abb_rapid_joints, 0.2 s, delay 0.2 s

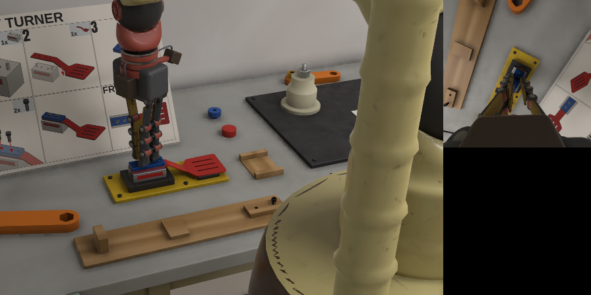R joints 12 43 31 71 0 35 -109, 668 -135 892, -2 0 -100, 99 12 -2, 16. Torso joints 376. Camera -262 595 1594, 61 -61 -51, -70 -72 3
MoveAbsJ [12.1,43.3,31.3,70.6,0.1,35.4,-109.1], vmax, fine, tool0;
g_MoveTo 15.9;
Set_torso [376.4];

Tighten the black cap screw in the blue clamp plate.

MoveAbsJ [11.5,43.3,31.3,70.4,-0.7,35.0,-161.2], vmax, fine, tool0;
g_MoveTo 0.0;
